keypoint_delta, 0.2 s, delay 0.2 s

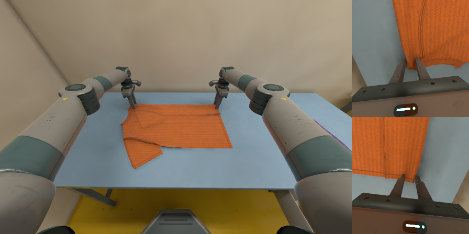R 308 573 693, 0 100 3, -1 -3 100, 37. L -316 572 691, 0 100 3, 0 3 -100, 35. Base. Head 0 45. Camera 1416, 0 71 70, 100 0 0

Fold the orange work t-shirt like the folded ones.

R500500500500501495500500504 L500500500500500493500500504 B500500500
